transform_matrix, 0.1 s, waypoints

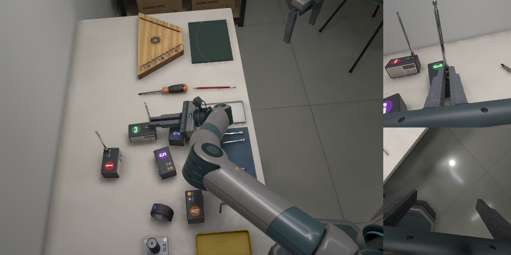R 721 -335 212, 0 0 -100, 0 -100 0, 128. L 842 278 70, 68 68 -26, 71 -71 0, 10. Camera 228 550 1126, 41 -30 -86, -64 -77 -4
right matrix: 1.000 -0.001 -0.002 0.721 -0.001 -1.000 0.000 -0.335 -0.002 0.000 -1.000 0.212; gripper: 0.128
left matrix: 0.183 0.709 0.681 0.842 0.185 -0.705 0.684 0.278 0.965 0.001 -0.261 0.070; gripper: 0.010

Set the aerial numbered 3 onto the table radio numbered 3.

right matrix: 1.000 -0.001 -0.001 0.721 -0.001 -1.000 -0.001 -0.334 -0.001 0.001 -1.000 0.213
left matrix: 0.212 0.708 0.673 0.841 0.214 -0.706 0.675 0.277 0.953 0.001 -0.301 0.070; gripper: 0.024
